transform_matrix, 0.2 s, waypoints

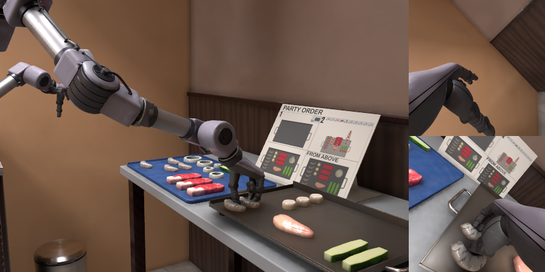R 391 -685 892, 0 0 -100, 91 -42 0, 29, tips 15 25 124, 22 69 125, 5 69 125, -11 40 65, -27 37 58. L 513 236 1088, 39 28 -88, -86 -23 -45, 96, tips 15 12 123, 26 -105 124, 5 -106 125, -16 -106 122, -40 -102 103. Base. Camera -557 -1190 1261, 82 55 -17, 56 -83 0
right matrix: 0.416 0.909 0.000 0.391 0.909 -0.416 0.001 -0.685 0.001 0.000 -1.000 0.892; gripper: 0.029; thumb: 0.015 0.025 0.124; index: 0.022 0.069 0.125; middle: 0.005 0.069 0.125; ring: -0.011 0.040 0.065; little: -0.027 0.037 0.058
left matrix: 0.327 -0.861 0.389 0.513 -0.933 -0.228 0.279 0.236 -0.151 -0.454 -0.878 1.088; gripper: 0.096; thumb: 0.015 0.012 0.123; index: 0.026 -0.105 0.124; middle: 0.005 -0.106 0.125; ring: -0.016 -0.106 0.122; little: -0.040 -0.102 0.103
base: 0.000 0.000 0.000

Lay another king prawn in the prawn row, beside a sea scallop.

right matrix: 0.426 0.905 0.000 0.393 0.905 -0.426 -0.001 -0.682 -0.001 0.001 -1.000 0.916; gripper: 0.030; ring: -0.012 0.040 0.065; little: -0.027 0.038 0.059
left matrix: 0.323 -0.864 0.386 0.513 -0.935 -0.226 0.275 0.237 -0.150 -0.449 -0.881 1.088
